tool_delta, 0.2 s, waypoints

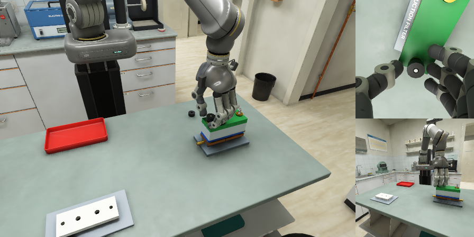R 110 412 570, 0 100 0, 67 0 -74, 36, tips 0 -30 176, 30 28 178, 0 29 178, -30 28 178. Base. Camera 545, 1 60 80, 100 -2 0

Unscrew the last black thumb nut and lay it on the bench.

R501499500500500554501t500500500i500499500m500500500r500500500 B500500500
